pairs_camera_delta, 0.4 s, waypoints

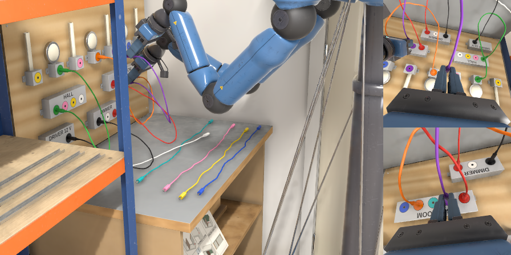R -232 -180 2009, -64 60 49, -38 30 -87, 11. L -195 -246 1762, -65 59 49, -38 30 -87, 10. Base. Camera 690, -2 -95 -32

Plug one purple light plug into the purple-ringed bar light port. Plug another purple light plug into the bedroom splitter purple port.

R: position x=-19 y=-3 z=+7 rotation rx=+0.0 ry=+0.0 rz=+0.1 grip=-11 | L: position x=+0 y=+0 z=+0 grip=-10
